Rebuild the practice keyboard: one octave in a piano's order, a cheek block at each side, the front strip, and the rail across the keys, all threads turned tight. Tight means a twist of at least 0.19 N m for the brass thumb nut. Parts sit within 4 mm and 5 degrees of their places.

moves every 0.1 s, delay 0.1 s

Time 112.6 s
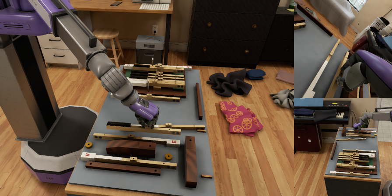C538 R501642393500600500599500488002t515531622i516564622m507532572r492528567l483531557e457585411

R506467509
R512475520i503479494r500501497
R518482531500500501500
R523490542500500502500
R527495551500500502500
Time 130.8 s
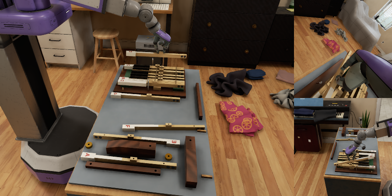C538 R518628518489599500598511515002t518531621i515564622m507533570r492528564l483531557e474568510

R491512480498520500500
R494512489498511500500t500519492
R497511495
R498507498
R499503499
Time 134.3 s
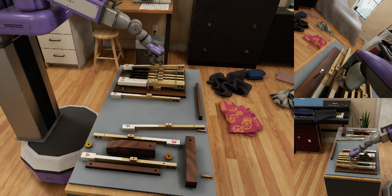C538 R514642511501600500599499490003t515530622i515564622m507533570r492528564l483531557e462581510

hold
R499497499
R499493499
R499491499
R500491500
R500492500
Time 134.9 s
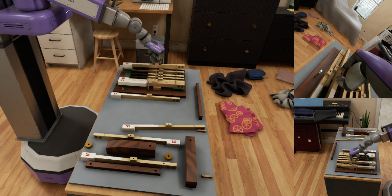C538 R514639511501600500600499490002t515531621i515564622m507533570r492528564l483531557e462579510

R499492499
R499491499
R499492499
R500495500
hold
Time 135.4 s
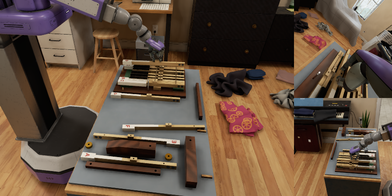C538 R514636511501600500600499490002t515531622i515564622m507533570r492528564l483531557e462576510

hold
hold
R500498499500501502500
R501498499500501504500
R503499499500501506500
R503500499500501506500
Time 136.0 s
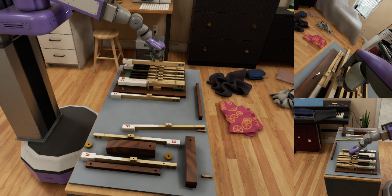C538 R514635511498600500599502489002t515531622i515564622m507533570r492528564l483531557e464575510

R503499499500501506500
R502499499500501505500
R501499499500500504500
hold
R499499499500500500500
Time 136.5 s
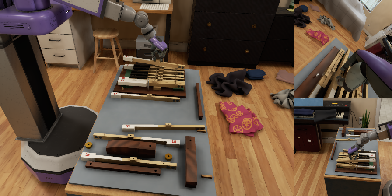C538 R515636510488599500599512488002t515531622i515564622m507533570r492528564l483531557e470574510

hold
hold
R500500500501500500500
R500501500
R499503499
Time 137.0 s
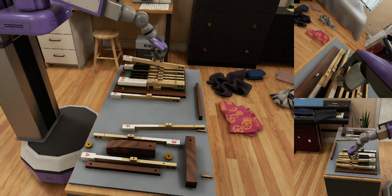C538 R515636510488599501598512488002t515531622i515564622m507533570r492528564l483531557e470574510

R499504499
R499504499500500498500
R498504500500500497500
R497504500500500496500
R497504500500500495500
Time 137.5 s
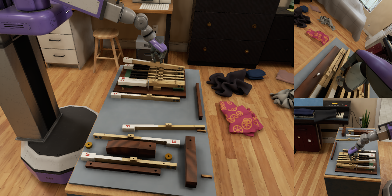C538 R515638510490599501599510488002t515531621i515564622m507533570r492528564l483531557e469576510

R497504500500500495500
R497504500499500495500
R498505500499500495500
R498505499500500496500
R498504499
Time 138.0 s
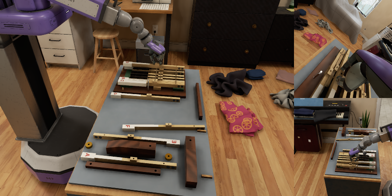C538 R514641511498600500599502488002t515531622i515564622m507533570r492528564l483531557e464580510

R499504499
R500505500
R500505500
R499505499
R499504499
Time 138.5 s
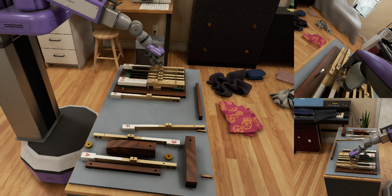C538 R514644511500600500599500488002t515531622i515564622m507533570r492528564l483531557e463583510

R500504499
R500504500
R499504500
R499504500
R499503499
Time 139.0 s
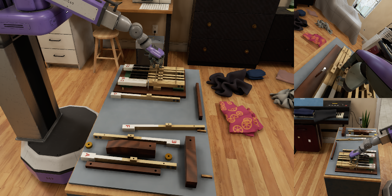C538 R514647511500600500599500488002t515531621i515564622m507533570r492528564l483531557e463585510

hold
hold
Rt501515494i502485496
Rt500505498i501495499r500500499
Rt500499500i500501500r500500499l499500500
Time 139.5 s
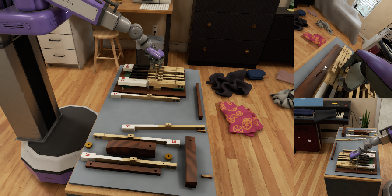C538 R514647511500600500599500488003t516531621i515565622m507533570r492528564l483531557e463586510

Rr499500500l500500499
Rt500499500r499500500l501500500
Rt500499500i500501500r500500501l501500500
Rt500497500i500502500r501500500
Rt500497500i500503500
Rt500496500
hold
